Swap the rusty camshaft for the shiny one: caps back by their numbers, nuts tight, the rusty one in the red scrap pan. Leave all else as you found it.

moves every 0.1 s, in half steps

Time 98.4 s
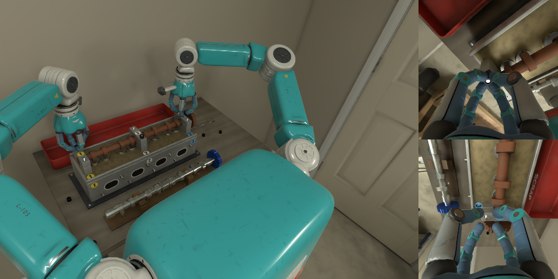C540 R491634440500600500511499599023t500482623i518500623m500518623r482500623e566583448 L419643396500600499555501583008t500511623i511500623m500490622r491500623e411595324

R407484416498564501500e404476462 L498496501503388500500
R408486418500564500500e401478453 L498496501503388500500
R408486418500562500500e405482445 L498496501500388500500
R414492421500558503500e409488441 L498496501500388500500
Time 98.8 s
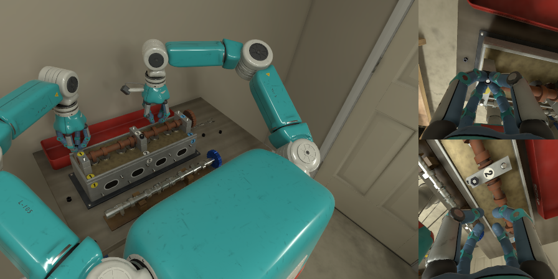C540 R471631423500600500555500584023t500482623i518500623m500518623r482500623e544578438 L420643396501600499476501597008t500510623i511500623m500489622r491500622e412592324

R433524441501544502500 L498496501501386502500
R460554466500528500500 L497496500501386502500
R483558486498514501500 L497496500500388500500
R496542495 L499496498500388500500
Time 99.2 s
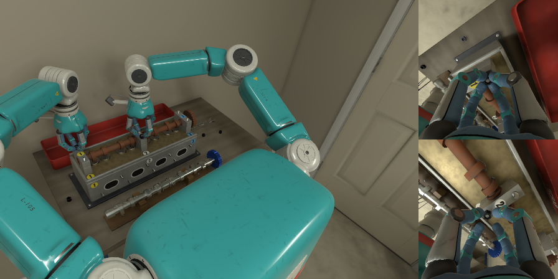C540 R463642416500600500569500572023t500482623i518500623m500518623r482500623e533581432 L420643396501600500412501548008t500510623i511500623m500490622r491500622e413589324

R502520499 L499494498501386502500
L499494498501388502500
L499496498500388500500e511478498
L500494497502386499500
